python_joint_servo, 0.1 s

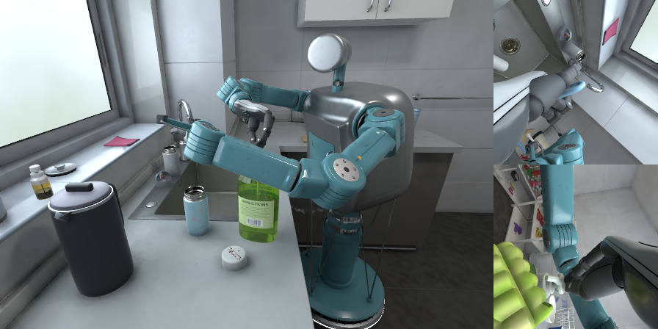R joints 116 -5 -89 66 -28 39 86, 475 260 497, 26 67 -70, -67 65 36, 0, tips 14 42 124, 21 51 126, 4 49 125. L joints 87 38 -49 65 144 -74 103, 620 136 567, -9 -83 55, -15 55 82, 0, tips 65 -96 79, 22 -47 63, 5 -47 59. Torso joints 201. Base. Camera 624 828 695, -19 -90 -39, -98 22 -1
right.servo_j([2.028, -0.093, -1.557, 1.144, -0.497, 0.680, 1.493])
right.gripper.move(0.000)
right.move_thumb(0.014, 0.042, 0.124)
right.move_index(0.021, 0.051, 0.126)
right.move_middle(0.004, 0.049, 0.125)
left.servo_j([1.517, 0.662, -0.850, 1.130, 2.509, -1.298, 1.798])
left.gripper.move(0.000)
left.move_thumb(0.065, -0.096, 0.079)
left.move_index(0.022, -0.047, 0.063)
left.move_middle(0.005, -0.047, 0.059)
torso.move(0.201)
base.move(0.000, 0.000, 0.000)

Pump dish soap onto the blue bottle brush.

right.servo_j([2.055, -0.107, -1.549, 1.114, -0.489, 0.711, 1.509])
right.move_thumb(0.015, 0.046, 0.122)
right.move_index(0.020, 0.044, 0.123)
right.move_middle(0.004, 0.047, 0.125)
left.servo_j([1.520, 0.662, -0.850, 1.129, 2.509, -1.300, 1.799])
left.move_thumb(0.064, -0.096, 0.079)
left.move_index(0.023, -0.049, 0.059)
left.move_middle(0.006, -0.049, 0.055)
